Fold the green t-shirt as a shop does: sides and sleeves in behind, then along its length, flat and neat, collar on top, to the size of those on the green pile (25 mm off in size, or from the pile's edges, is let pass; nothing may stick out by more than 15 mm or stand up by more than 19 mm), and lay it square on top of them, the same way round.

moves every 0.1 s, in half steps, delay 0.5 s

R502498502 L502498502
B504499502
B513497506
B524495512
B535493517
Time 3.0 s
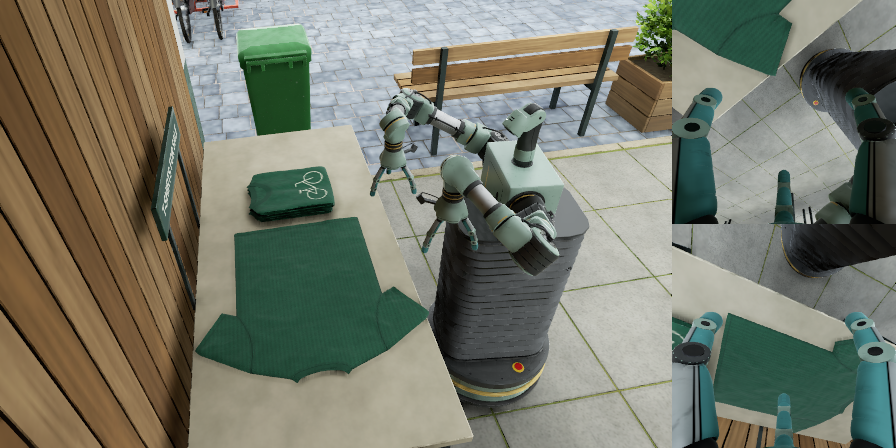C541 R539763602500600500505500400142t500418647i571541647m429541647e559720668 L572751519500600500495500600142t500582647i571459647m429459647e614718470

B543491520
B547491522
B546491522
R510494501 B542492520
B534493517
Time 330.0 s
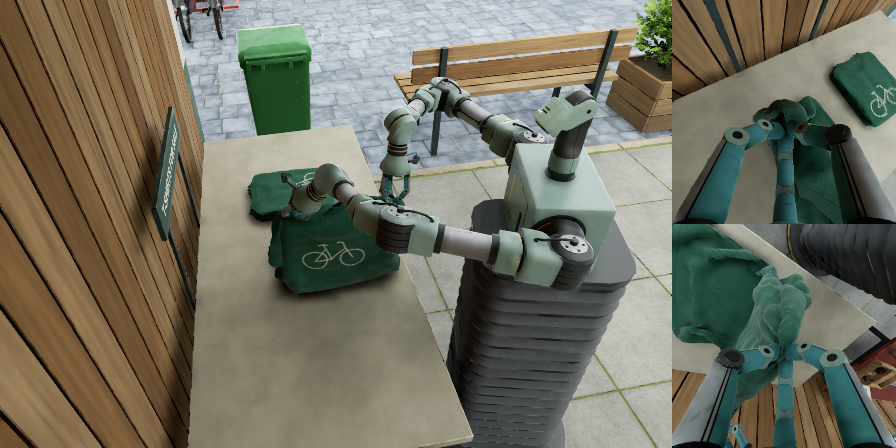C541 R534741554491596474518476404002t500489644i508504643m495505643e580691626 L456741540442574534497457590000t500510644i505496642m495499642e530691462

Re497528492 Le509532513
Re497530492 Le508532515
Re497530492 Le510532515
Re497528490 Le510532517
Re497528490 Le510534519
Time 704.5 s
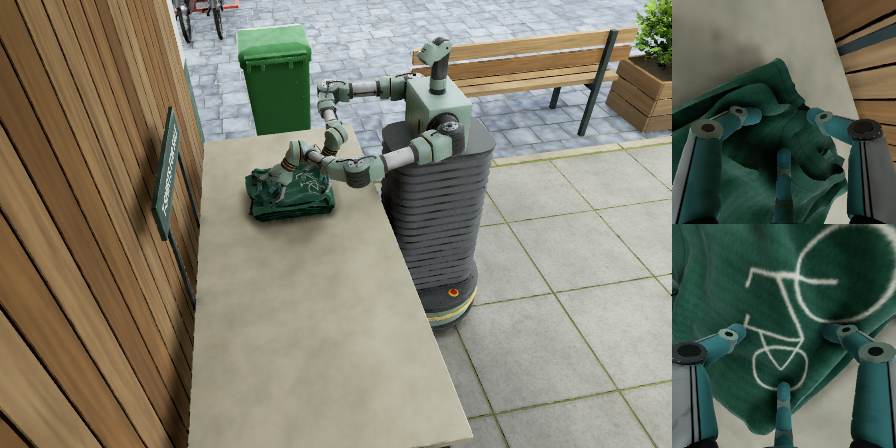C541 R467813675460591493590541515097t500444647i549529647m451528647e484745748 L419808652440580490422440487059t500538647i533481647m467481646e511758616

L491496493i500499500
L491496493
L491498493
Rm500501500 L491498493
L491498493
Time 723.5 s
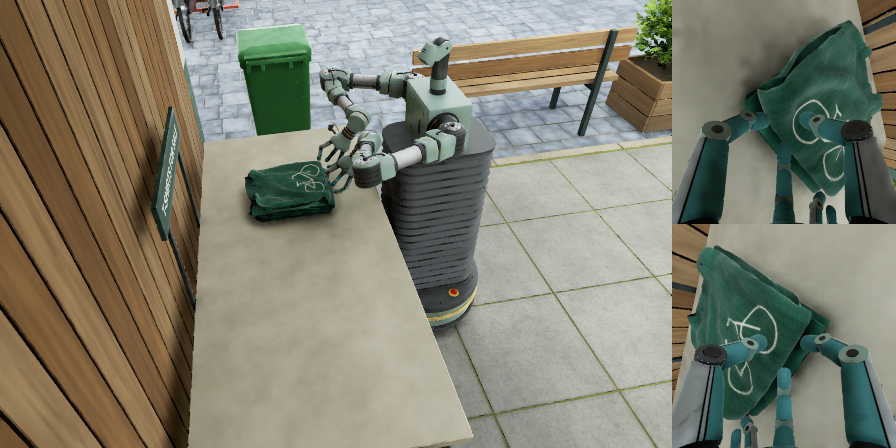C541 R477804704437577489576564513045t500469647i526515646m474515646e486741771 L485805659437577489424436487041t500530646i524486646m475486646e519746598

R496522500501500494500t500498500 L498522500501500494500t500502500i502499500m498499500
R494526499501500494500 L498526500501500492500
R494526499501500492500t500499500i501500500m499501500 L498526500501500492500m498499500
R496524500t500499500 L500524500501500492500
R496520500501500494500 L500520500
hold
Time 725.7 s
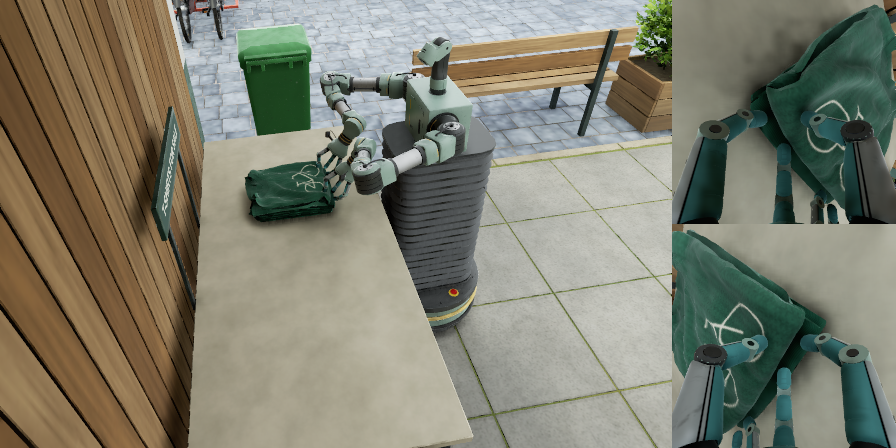C541 R475813704442581490580559513042t500471646i525514646m475515646e486748773 L484813659442581490420441487043t500530647i526485646m475485647e519752597

Rt500498502i502501502m498501502 Lt500502501i501499501m499499501
R500498500t500497503i504503504m496503504 L502498500t500503502i504498503m496498503
Rt500502500i497498500m503499500 Lt500498500i498502500m503502499
R500500500t500512495i485491493m515491493 L500500500t500489496i487508494m514508493
Rt500503499i497498499m503498499 Lt500500501i500500501m501500500
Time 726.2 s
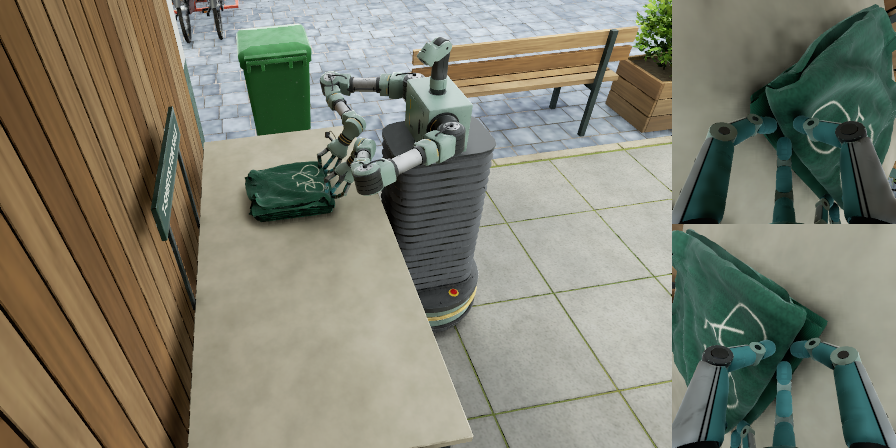C541 R475813704442581490580559513020t500480644i515509643m485509643e486748773 L484813659442581490420441486021t500521644i516491643m485491643e519752597

Rt500506498i494496497m506496497 Lt500494498i492504497m508505497
Rt500501501i500500501m500500501 Lt500505503i507495504m491495505
Rt500503499i497499499m503498499 Lt500500502i503498503m495497504
Rt500507497i492496496m508495496 Lt500501501i501500501m499499501
R502498500t500511495i488493493m512493493 L502498500t500499501i499501501m501500501
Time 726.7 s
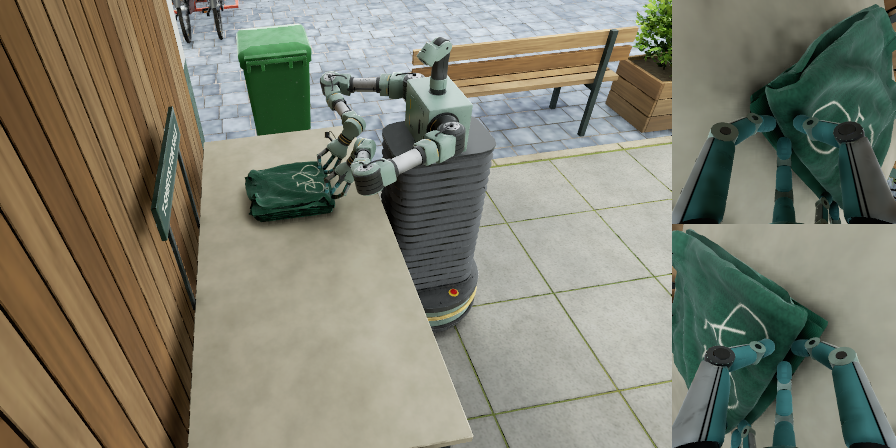C541 R475813704442581490580559513017t500481645i513508644m487508644e486748773 L483813659442581490420441487018t500519645i515492644m487492644e519752597

R500498500t500515492i483490488m517490488 Lt500496498i495503497m506503497
Rt500512495i485492490m515492490 L500500500t500488495i486508492m514508492
Rt500493505i508506506m492506506 Lt500481490i478513485m522513485
Rt500497502i501501502m499502502 Lt500486493i483509489m516510489
Rt500493504i508505505m493505505 Lt500493497i489505494m511505494
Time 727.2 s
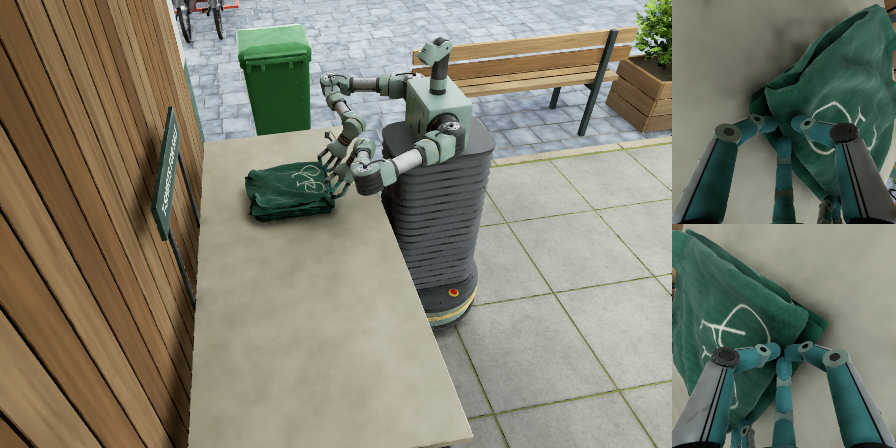C541 R475813704442581490580559513003t500488643i507504642m493504642e486749773 L483814659442581490420441487019t500518646i515491646m485491646e519753597

Rt500496502i504503503 Lt500492496i488505493m512506493
R502498500t500503499i497498498m504498498 Lt500487493i483509488m517509488
Rt500511495i486492492m514492492
Rt500514493i482490489m518490489 Lt500488493i484508489m516508489
Rt500513493i484491489m516491489 Lt500486492i481509487m519510487
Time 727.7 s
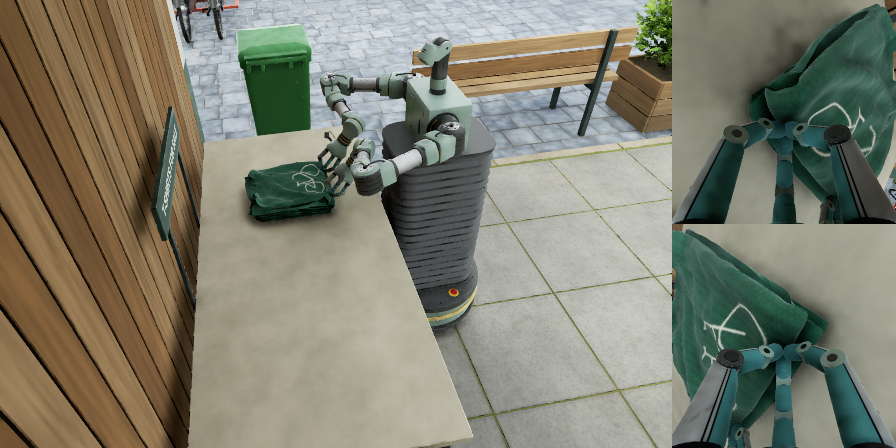C541 R474814704442581490580559513004t500489644i508505644m492505644e486749773 L483814659442581490421441487000t500508642i506498641m495498641e519753597

R500500500t500517489i478488482m522488482 L500498500t500483489i477511482m522512482
Rt500518488i477487481m524487481 Lt500482488i476512481m523512481
Rt500519487i476487479m524487479 Lt500481488m524513480
Rm524487479 L500500502
Ri475487479
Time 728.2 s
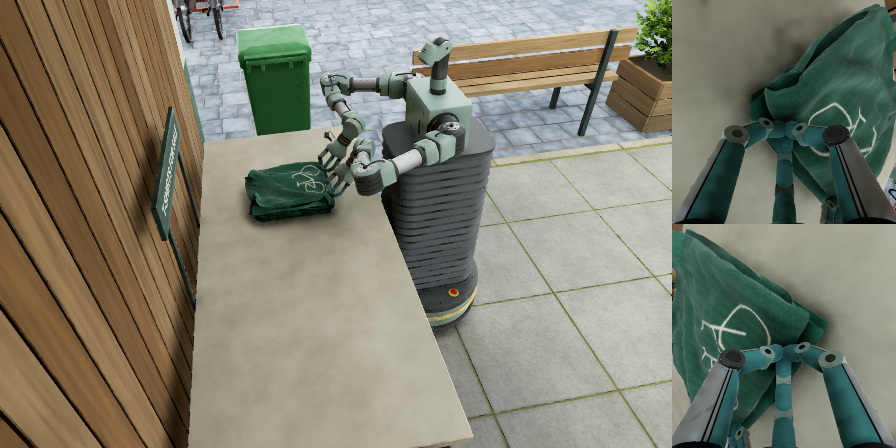C541 R474814704442581490580559513000t500492643i505502643m494502643e486749774 L483814659442581490420441487000t500508643i506498642m495498642e519753597

R502498498
L502498500
hold
R502498500
hold
hold
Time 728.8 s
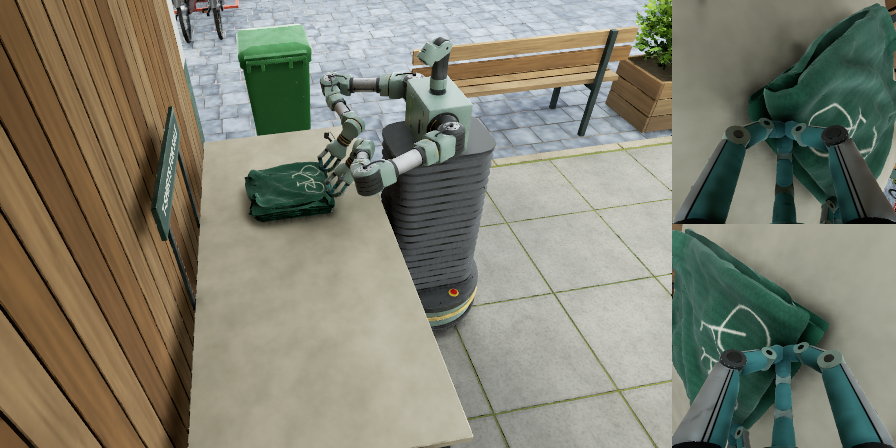C541 R474814704442581490580559513000t500493643i505502642m495502642e486749774 L482814659442581490421441486000t500507643i505498642m495498642e519753597

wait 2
R504496500 L504496500500500498500
R506496501500500498500 L508496501
R510496501 L510496501
R512496501 L512496501500500498500
R514496502500500496500 L512496503
R514496502m525487479 L514496504502500496500t500481487i476513480
R516496502502500496500t500496503i503503504m497503504 L514496504
R516496502502500496500t500498503i502502504m498502504 L514494502500500496500
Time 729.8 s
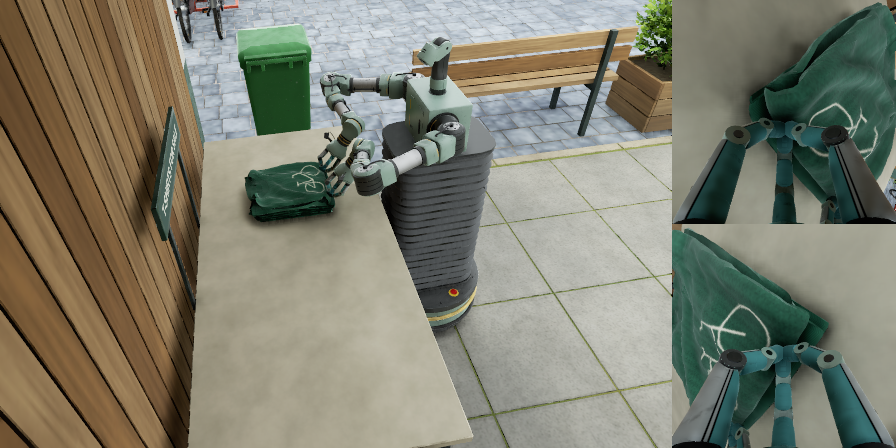C541 R474814704442581490580559514000t500493643i505502642m495502642e486749774 L483814659442581490420442486000t500507643i505498642m495498642e519753597

R516494502502500496500t500499503i501502503m500501503 L516494502500500496500t500502504i502497505m498498505
R516494504500500496500t500502501i498499501m503499501 L516494502501500494500
R518494504500500496500t500504500i496498500m504498500 L518496504t500500502i500498503m499499503e502506496
R516496504500500496500t500505500m505497500 L514496504500500496500t500495500i496501501m504502501e502508496
Rt500506499i495497499m506497499 Lt500494500i495502500e502508496
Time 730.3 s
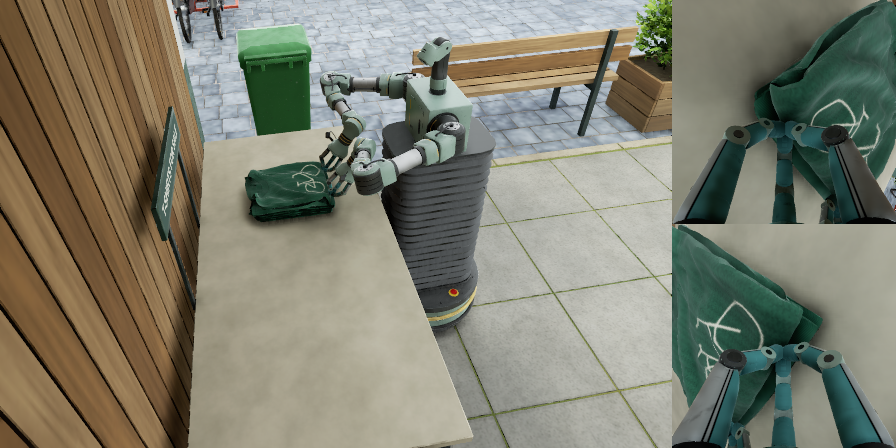C541 R476814704444582490581557514000t500491645i507503644m493503645e486748773 L485814660444582491419443486000t500507643i505498642m495498642e519752597

Rt500507499i494497499m507496499 Lt500494499i495503499m506503499
Rt500504498i495497498m505497497 L504498500t500492499i493504499m507504499
Rt500504498i495498498m504498497 Lt500488493i486508491m515509490
Ri497498498m503498497 Lt500477486i473516479m528516478
Rt500505498i495498497m504498497 Lt500468477i463522464m538522463
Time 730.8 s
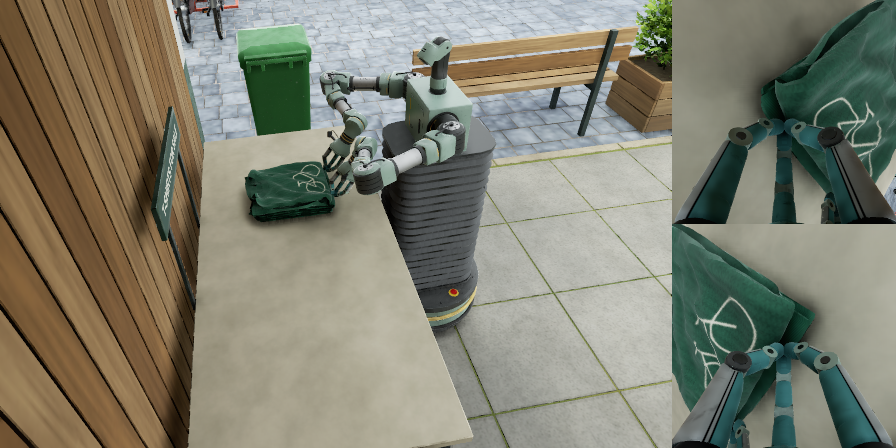C541 R479813705446584491583554514000t500492648i507504648m494504648e486747773 L488813660446584491417446486000t500508647i507496648m493496648e519752597

Ri495497497m505497497 Lm537522464
Rt500505498
Li464521466
hold
Lt500499499i499501498m501501498
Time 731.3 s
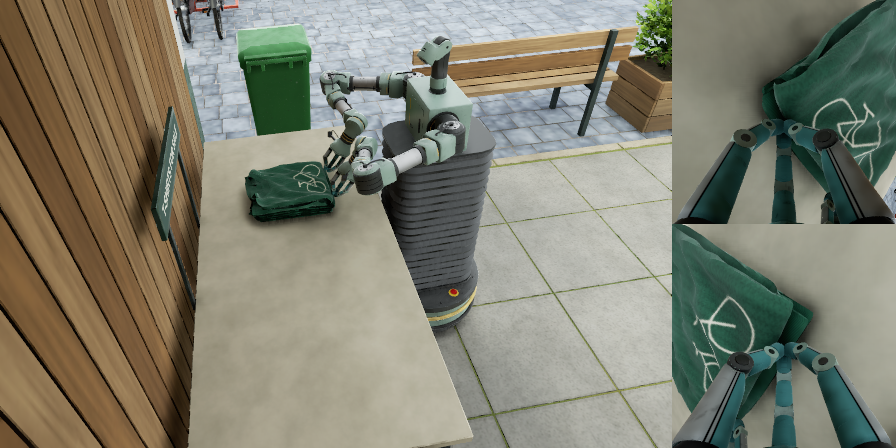C541 R480813705447584491583554514000t500492648i507504649m493504649e486747773 L488814660447584491417446486000t500506648i506497648m495497649e519752597

Lt500500499i499500499
Lm501500498
Lt500496497i494503496m505503496
Lm506503496
Lt500495497i493504496m507504496
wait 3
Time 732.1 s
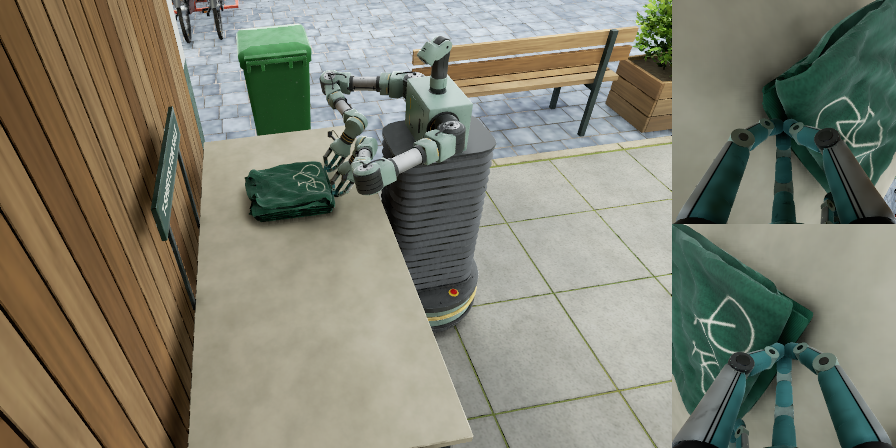C541 R480813705447584491583554514000t500493648i506504648m493504648e486747773 L488814660447584491417446486000t500507647i506496648m494496648e519752597

hold
hold
hold
Ri495497497
Lm506504497
Li494503497
hold
hold
hold
hold
Lt500496498
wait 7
Rt500504498
hold
hold
Lm505504496
hold
hold
hold
hold
Li495503497
hold
Lm505503497
Ri495498497
hold
hold
Rt500504497i495497497m506496496
hold
Ri494497497m506496496 Lt500497498
Rt500505497i493497496m507496496 L502496500i495502497
R502492500500500498500t500503498i496498497m505497497 L502492500500500498500t500499498i497501498m503502498
R502486500500500496500t500499499i500500498m500500498 L502486500500500496500t500503499i502498499m498499499
R502480500501500494500t500495500i504503500m496502499 L500480500501500492500t500507500i505496500m495497500
R502476498501500492500i503502500m497502499 L502476502501500490500i505496500m495497500
R502474498501500490500t500494500i505503500m495503500 L500472502503500490500t500506500i506497500m495497500
R500472500501500488500 L500472502503500488500t500505500i505498500m495497500
R500472500504500486500t500495500i505503500m495503500 L500472500501500488500i504498500
R500472500504500486500m496502500 L500472500502500486500t500505500i505498500m495497500
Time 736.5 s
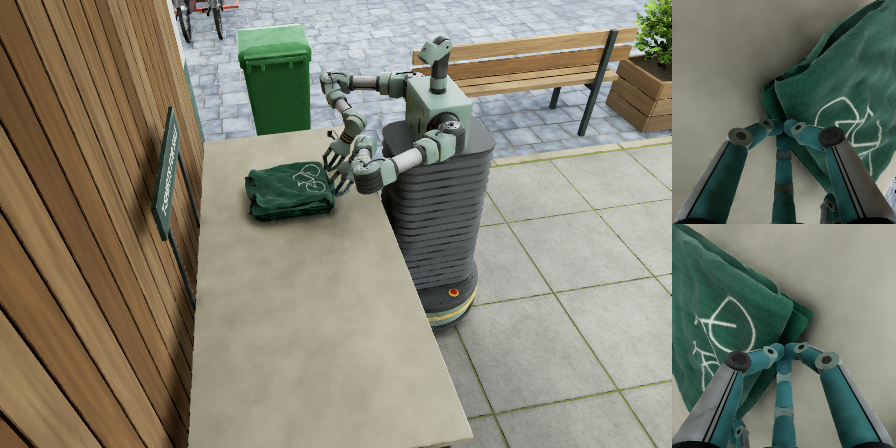C541 R480813705448585491584553515001t500492647i507504647m493504647e486746773 L488813660448585491416447486002t500509646i507495647m492495647e519751597

R500474498504500486500t500495500i505502500m495503500 L500474500502500486500
R500478498502500486500t500497500 L500476500504500484500t500504500i504498500m496498500
R498482498502500484500t500495500i505503500m495503500 L500484500504500484500t500504500i504498500m496498500
R498486500502500482500i503502500 L498486500504500482500t500504500i504498500m496498500
R496492500504500480500t500493500i506503500m494503500 L496490500504500480500t500505500i505498500m495498500
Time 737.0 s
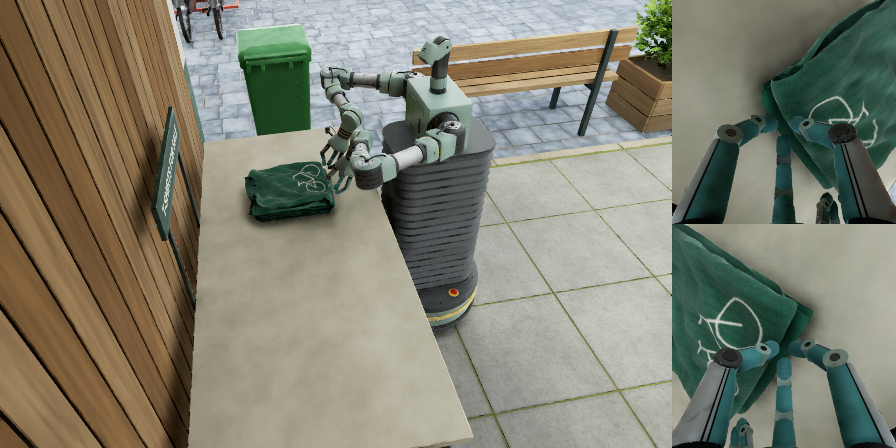C541 R480808705454589492587546515015t500484647i513508647m487508647e486741774 L488808660454589492413454485018t500518646i514491647m485491647e519746596

R494494499504500478500t500497500i503502500m497502500 L494492499504500478500i504498500m496498500
R492494497504500478500t500493500i506504500m494503500 L492494499502500478500t500505500i505497500m495497500
R490494497502500478500t500497500i503502500m497502500 L490496499504500478500
R488494497502500480500t500493500i506503500m494503500 L490496499504500480500t500506500i505497500m495497500
R486496498502500480500t500497500i503502500m497502500 L490496499504500480500
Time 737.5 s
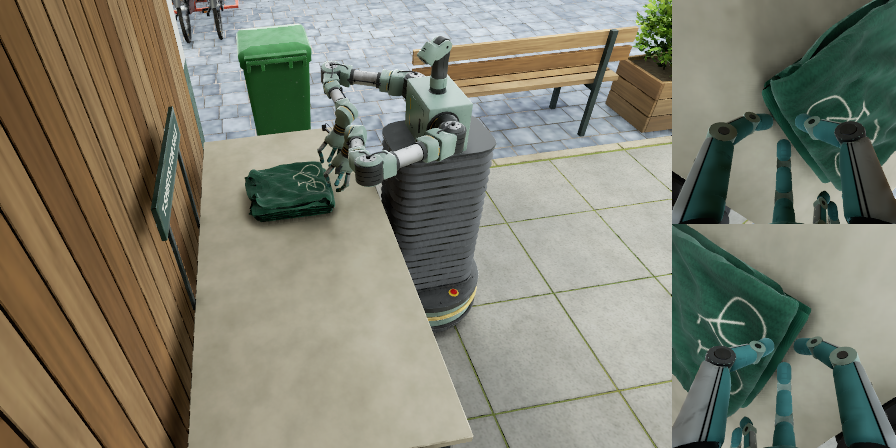C541 R479805705464593494592536516028t500478647i519511647m481511647e487737775 L487805660464593494408464484031t500524646i520488647m480488646e520742596

R486496498502500482500t500494500i506503500m494503500 L490496499504500482500t500505500i504497500m496497500
R488496497502500484500t500497500i503502500m497502500 L490496499504500484500t500504500i504498500m496498500
R490496497502500486500t500495500i505502500m495503500 L490496499502500486500t500504500i504498500m496498500
R492498497503500488500 L492498499501500488500
R496504500i502501500m498501500 L494502499
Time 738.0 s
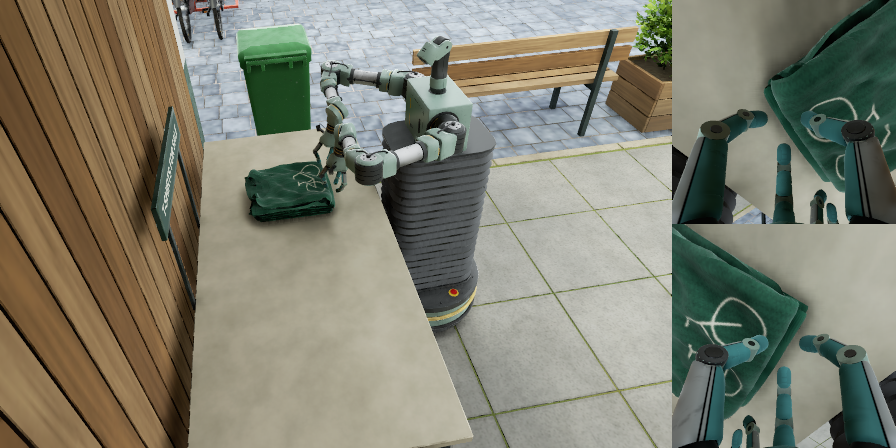C541 R477804704478597496596522517044t500469647i526515647m474515647e487736775 L486804660478598496404478483046t500531646i527485647m473485647e520741596

R498510500 L498510500
R500518500500500498500 L500518498
R502522500 L502524498
R502526500 L502526498
R502528500 L502528500
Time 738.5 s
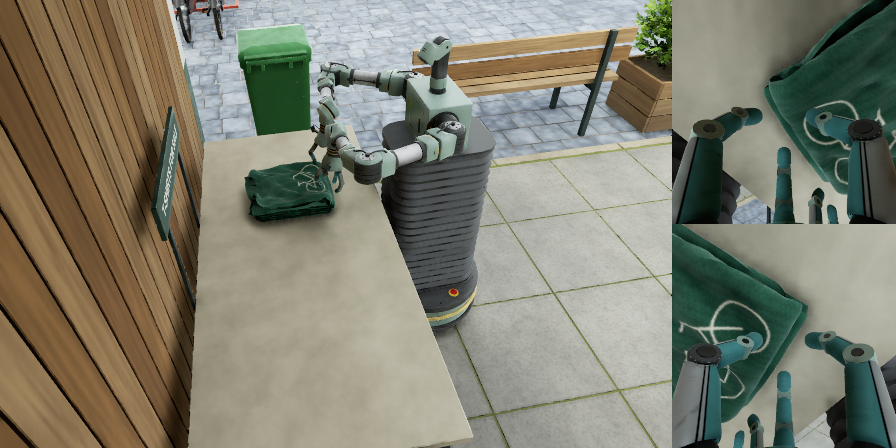C541 R475804704488599498598512517057t500463647i531518647m468518647e487736775 L484804660489599498402488483057t500537646i532482647m468482647e519741597

R502530500 L502530500
R504528500 L502528500
R502524500 L502524500
R502520500t500501500i499500500 L502520500t500497500i498501500m502501500
R500514500t500505499i494496499m506496499 L502514500t500495499i493504498m507504498
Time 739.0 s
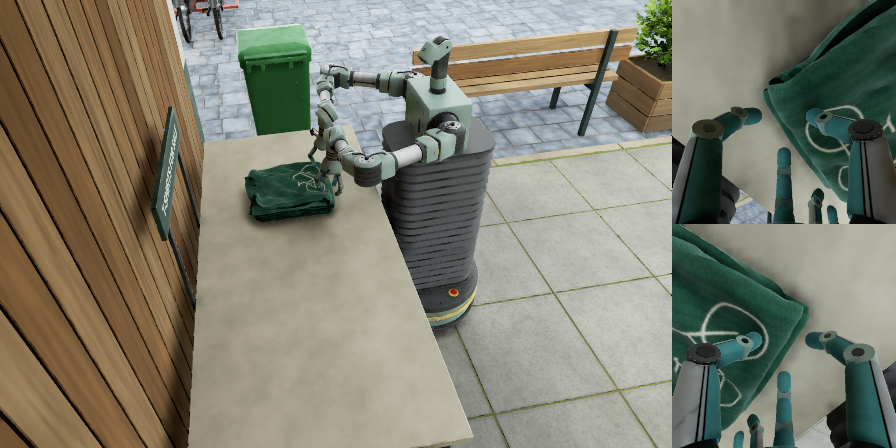C541 R475808704490599498598511517057t500463647i532518647m468518647e486739774 L483809659490599498402489483058t500537646i532482647m468482647e519743597

R498506500t500504500i497498500m503498500 L498506500t500498500i497502500m503502500
R496502500t500506499i493496498m507496498 Lt500497500i496502499m504502499
R496500500t500514496i484491494m516491494 L496498500t500489498i487507496m512507496
R496500500t500502500i499500500m501500500 L496498500t500496501i497502501m503501501
R496498500t500507498i492496498m507496498 L496498500t500497501i498501502m502501502
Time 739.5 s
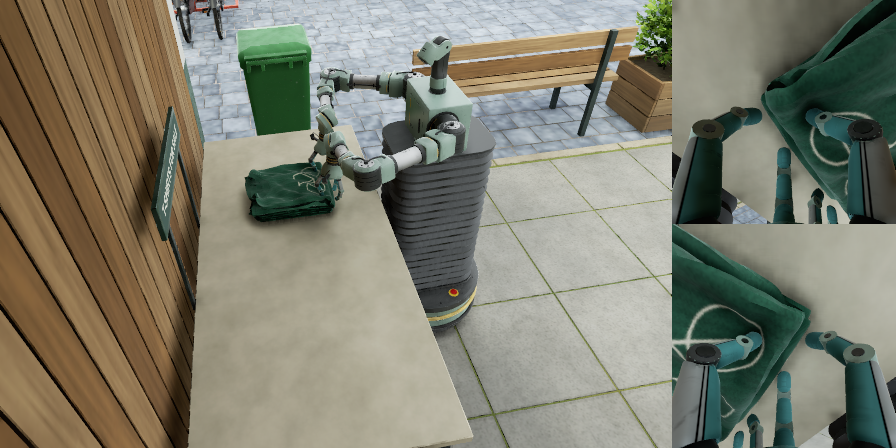C541 R475814704490599498598510517057t500463647i531518647m468518647e486743774 L483814660490599498402489483056t500536646i531482647m469482647e519748597

R496498500t500499502i504502503m497502503 L496498500i501500501m499499501
R496498498t500502500i497498500m503498500 L496498500t500487495i485509493m515509493
R496498498t500510497i487492495m513492495 L496498500t500477490i472516484m528516484
R496498500t500522490i473485484m526485484 L496498500t500474487i470517480m530518480
R496498500t500524488i472484480m528484481 L496498500t500481491i479512486m521512487
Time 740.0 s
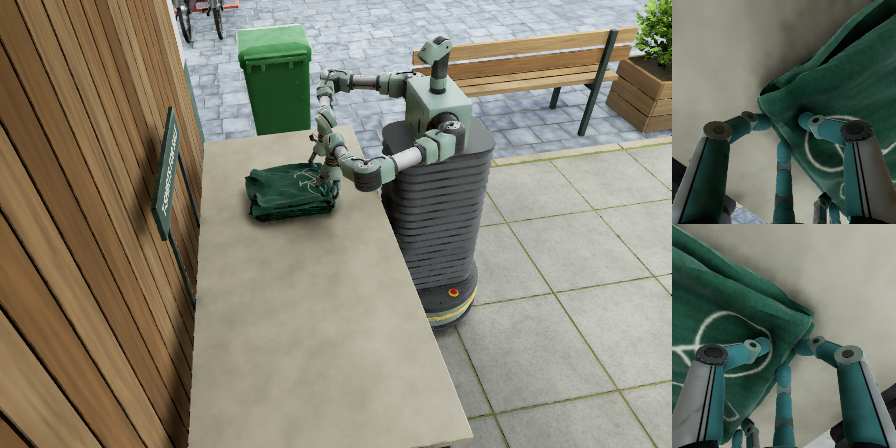C541 R474815704490599498598511517034t500473645i521512644m479512644e486744774 L482815659489599498402489483037t500528646i522487645m478487645e519749598

R496498500t500518491i480488486m520488486 L496498498t500485493i484509490m515509491
R496498500t500516492i484490489m516491490 L496498498m516509490
R496498500i483490489 L494498497t500483491i482511487m518510488
R496498500t500517491i482489487m517490488 Lt500481490i481511487m519510488
R496498500t500519490i481489486m519489487 L494498499t500482492i483509490m517509491
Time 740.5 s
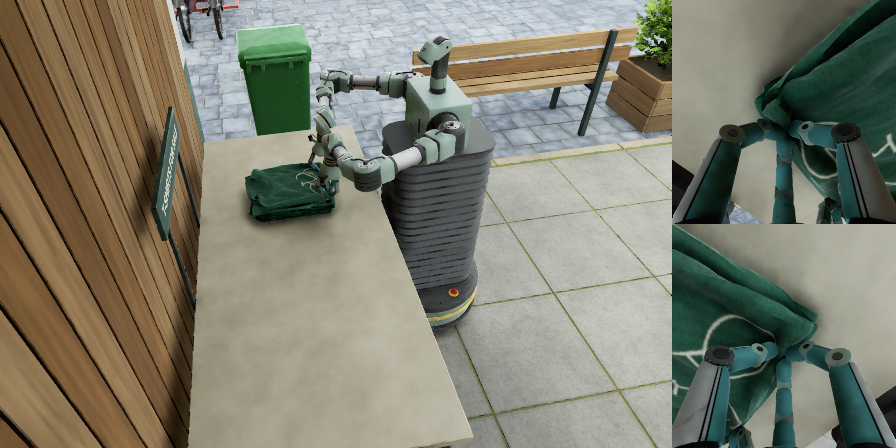C541 R472815703490599498598511517002t500486641i505503638m494504638e486744773 L481815659490599498402489483000t500513640i505497638m495497637e518749598

R496498500t500521489i479488485m520489486 L496498500
R496498500t500521488i479488484 L496498500t500479488i479512485m520511486
R494498499t500522487i478487483m521488484 L496498500t500478486i478513483m522512483
R494498499i477486482m522487483 L494498499t500477486i477514482m523513482
R494498499 Lt500476485i476515480m524514480
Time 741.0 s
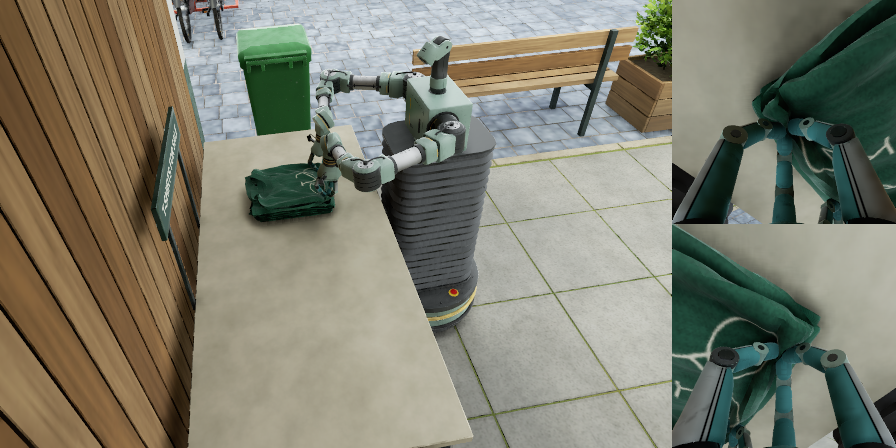C541 R471815703490599498598511517001t500486643i505503640m495503639e486745773 L480815659490599498402489483000t500513644i505497640m495498640e518749598

R496498498t500522486i477486481m522487482 L496500500i475515479
Ri477486480
L498498500
R500498500
hold
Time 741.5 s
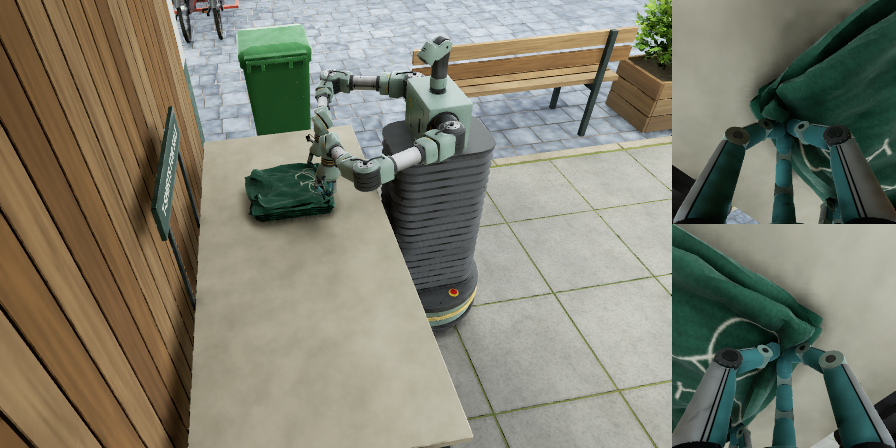C541 R470815703490599498598511517000t500488644i505504642m495503641e486745773 L478815659490599498402489483000t500511645i505497643m495497642e518749599

hold
hold
hold
hold
R500500500 L502500498
hold
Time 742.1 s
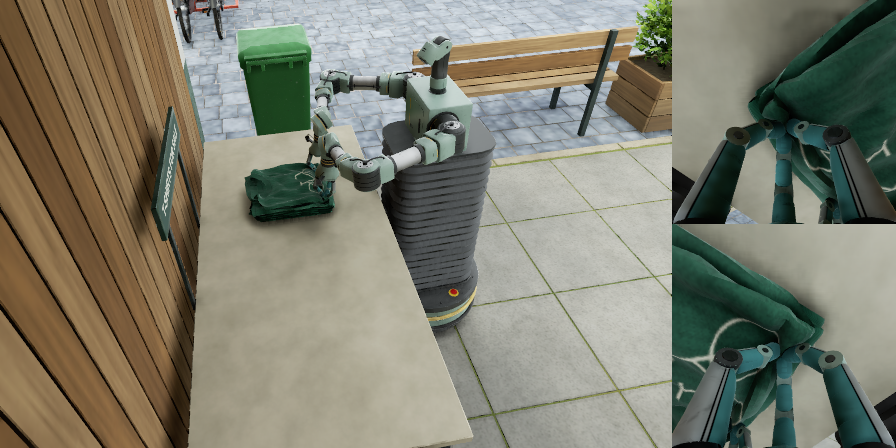C541 R469815703490599498598511517000t500488644i505503642m495503642e486745772 L478815659490599498402489483000t500511645i505496643m495497642e518749599

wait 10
R502500500 L500500500
R502502500 L500502500
R502504500 L502506500
R502506500 L502506500
hold
hold
hold
hold
